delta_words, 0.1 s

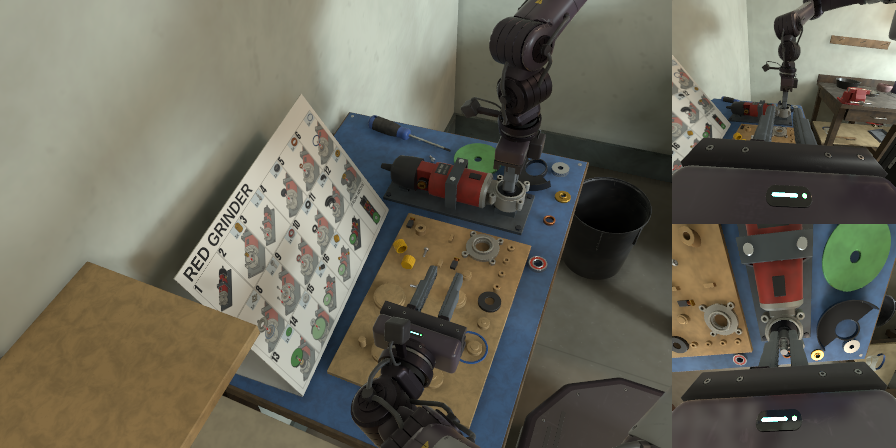R 231 813 783, 0 100 0, 43 0 90, 13. L 70 685 481, 43 0 90, 90 0 -43, 25. Base. Camera 898, -9 75 66, 99 12 0

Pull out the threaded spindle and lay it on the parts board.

R up 1 away 1 tipaway 0 close 13 L right 1 down 1 away 2 tipaway 0 B500500500
